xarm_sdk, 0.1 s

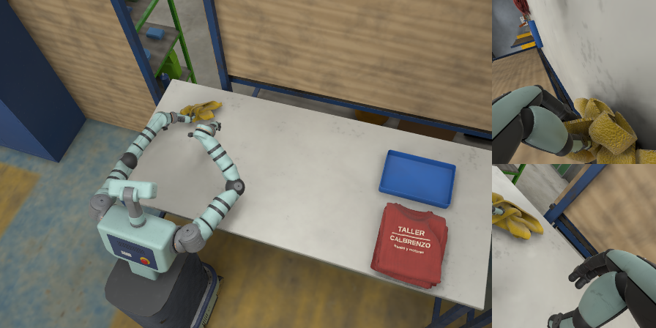R 658 -111 1051, 8 0 -100, 100 1 8, 47, tips 12 9 105, 18 69 105, 3 69 106. L 823 124 901, 85 -4 -53, 5 100 1, 1, tips 12 -27 106, 19 -42 106, 3 -41 106. Base. Camera -403 -859 2877, 44 25 -86, 35 -93 -9
right.set_servo_cartesian([657.6, -110.5, 1051.2, 175.2, 0.2, 90.4])
right.set_gripper_position(498)
right.move_thumb(12.5, 9.4, 104.7)
right.move_index(17.6, 69.2, 105.2)
right.move_middle(3.1, 69.2, 105.6)
left.set_servo_cartesian([822.7, 124.2, 901.3, 179.4, 58.2, 176.9])
left.set_gripper_position(15)
left.move_thumb(12.3, -27.4, 105.7)
left.move_index(18.9, -42.2, 105.6)
left.move_middle(3.2, -40.7, 106.5)
base.move(0.0, 0.0, 0.0)

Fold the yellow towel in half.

right.set_servo_cartesian([657.6, -110.4, 1051.2, 175.3, 0.2, 90.4])
right.set_gripper_position(503)
right.move_thumb(12.6, 9.6, 104.7)
right.move_index(17.5, 68.5, 105.2)
right.move_middle(3.1, 69.0, 105.6)
left.set_servo_cartesian([822.7, 124.1, 901.2, 179.4, 58.2, 176.9])
left.set_gripper_position(0)
left.move_thumb(14.3, -49.6, 97.7)
left.move_index(15.7, -27.4, 98.6)
left.move_middle(4.2, -33.7, 102.4)
base.move(0.0, 0.1, 0.0)
